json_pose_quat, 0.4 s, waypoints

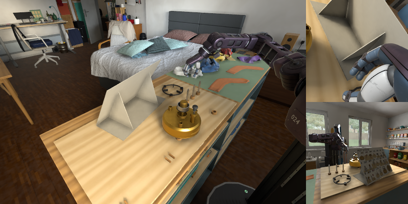R 401 -406 219, 0 0 -100, 100 0 0, 25, tips 13 20 104, 20 58 105, 5 58 105, -8 34 56, -18 33 50. Base. Camera 587 353 573, 3 -82 -58, -100 -2 -1
{"arm": {"position": [0.401, -0.406, 0.219], "rotation": [0.002, 0.709, 0.706, 0.001], "gripper": 0.025, "thumb": [0.013, 0.020, 0.104], "index": [0.020, 0.058, 0.105], "middle": [0.005, 0.058, 0.105], "ring": [-0.008, 0.034, 0.056], "little": [-0.018, 0.033, 0.050]}, "base": [0.000, 0.000, 0.000]}

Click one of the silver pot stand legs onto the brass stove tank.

{"arm": {"position": [0.401, -0.405, 0.220], "rotation": [0.002, 0.709, 0.706, 0.000], "middle": [0.005, 0.059, 0.105], "little": [-0.018, 0.032, 0.050]}, "base": [-0.021, -0.052, 0.044]}
